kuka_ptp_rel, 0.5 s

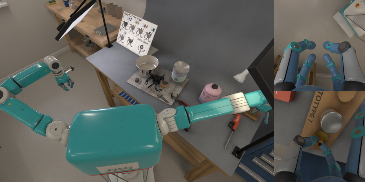R joints 59 109 -121 33 158 -77 -5, 118 -869 891, 2 -1 -100, 30 -95 1, 6, tips 0 -10 123, 87 0 116, 0 9 123, -83 0 119. L joints 110 85 -89 111 -67 89 -43, 418 330 995, 0 0 -100, 0 -100 0, 25, tips 0 19 123, 19 0 123, 0 -19 123, -19 0 123. Torso joints 341. Base. Camera -258 -107 1737, 61 -3 -79, -11 -99 -5

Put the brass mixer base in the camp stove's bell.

R: PTP_REL {A1 9.61, A2 11.13, A3 19.31, A4 14.28, A5 -27.70, A6 -6.02, A7 10.22}
R: GRIP(0.0)
R: SET_thumb({thumb_x 0.0, thumb_y -1.5, thumb_z 0.5})
R: SET_index({index_x 0.9, index_y 0.0, index_z -0.5})
R: SET_middle({middle_x 0.0, middle_y 2.0, middle_z 1.1})
L: PTP_REL {A1 0.00, A2 0.09, A3 0.00, A4 0.07, A5 0.00, A6 -0.02, A7 -0.03}
L: GRIP(25.8)
